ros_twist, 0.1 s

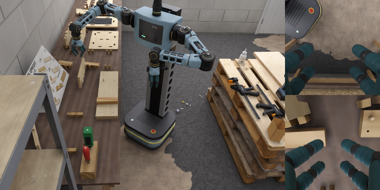R 323 -533 110, -1 1 -100, 42 -91 -1, 24, tips 19 -20 131, 19 20 131, -19 20 131, -19 -20 131. L 330 180 160, -1 1 -100, 78 63 0, 54, tips 19 35 131, 19 -35 131, -19 -35 131, -19 35 131. Base. Camera 1425 795 1105, -65 -41 -65, -57 82 5

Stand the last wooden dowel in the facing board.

right_twist: {linear: {x: 0.121, y: -0.138, z: -0.095}, angular: {x: -0.02, y: -0.01, z: 0.31}}
right_gripper: {position: 0.024}
right_thumb: {thumb_x: 0.000, thumb_y: 0.000, thumb_z: 0.000}
right_index: {index_x: 0.000, index_y: 0.000, index_z: 0.000}
right_middle: {middle_x: 0.000, middle_y: 0.000, middle_z: 0.000}
right_ring: {ring_x: 0.000, ring_y: 0.000, ring_z: 0.000}
left_twist: {linear: {x: 0.000, y: 0.000, z: 0.000}, angular: {x: 0.00, y: 0.00, z: 0.00}}
left_gripper: {position: 0.055}
left_thumb: {thumb_x: 0.000, thumb_y: 0.000, thumb_z: 0.000}
left_index: {index_x: 0.000, index_y: 0.000, index_z: 0.000}
left_middle: {middle_x: 0.000, middle_y: 0.000, middle_z: 0.000}
left_ring: {ring_x: 0.000, ring_y: 0.000, ring_z: 0.000}
cmd_vel: {linear: {x: 0.000, y: 0.000}, angular: {z: 0.00}}
